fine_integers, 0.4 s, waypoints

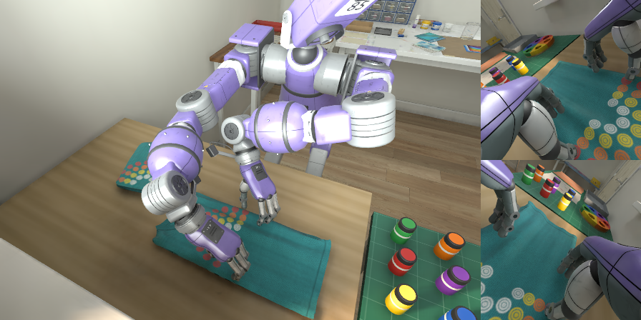R 658 14 825, 0 4 -100, 0 100 4, 52, tips 15 14 125, 21 80 126, 4 80 125, -13 81 121. L 514 15 826, 15 -3 -99, -43 -90 -4, 53, tips 15 -13 124, 21 -80 125, 4 -81 125, -13 -81 122. Base. Camera 912 176 1404, -66 -33 -67, -44 90 -1
65832,1408,82518,-56,-31367,-581,5151,1538,1354,12454,2098,8001,12563,386,8010,12514,-1267,8050,12127,51385,1543,82583,-30501,6948,-2484,5253,1517,-1291,12398,2107,-8018,12537,413,-8071,12507,-1259,-8098,12161,0,0,0

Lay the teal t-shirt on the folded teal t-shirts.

65775,1514,79965,81,-31365,-581,5186,1550,1362,12456,2101,7996,12566,340,8063,12546,-1334,8005,12200,51665,1427,80226,-30530,6801,-2497,5260,1512,-1302,12399,2104,-8097,12531,413,-8076,12503,-1289,-8094,12133,0,-22,-1
